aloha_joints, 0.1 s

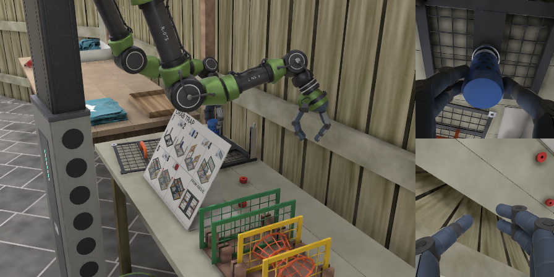R joints 14 10 96 -26 -75 -139, 553 -390 1045, 0 0 -100, -57 82 0, 29, tips 0 -24 145, 12 23 146, -12 23 146. L joints 0 14 70 38 -87 83, 539 157 913, 1 3 -100, -7 -100 -3, 40, tips 0 29 145, 12 -27 147, -12 -30 147. Torso joints 832. Base. Camera -407 -1355 1582, 48 79 -38, 86 -52 0
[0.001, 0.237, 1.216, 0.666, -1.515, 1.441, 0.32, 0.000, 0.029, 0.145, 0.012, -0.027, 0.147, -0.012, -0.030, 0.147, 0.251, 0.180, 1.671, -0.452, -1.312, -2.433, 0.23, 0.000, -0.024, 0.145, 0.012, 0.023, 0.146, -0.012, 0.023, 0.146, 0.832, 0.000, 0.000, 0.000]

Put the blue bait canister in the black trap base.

[0.000, 0.245, 1.171, 0.668, -1.486, 1.420, 0.20, 0.000, 0.010, 0.139, 0.012, -0.013, 0.143, -0.012, -0.011, 0.141, 0.251, 0.180, 1.670, -0.452, -1.311, -2.433, 0.23, 0.000, -0.024, 0.145, 0.012, 0.023, 0.147, -0.012, 0.023, 0.147, 0.832, 0.000, 0.000, 0.000]
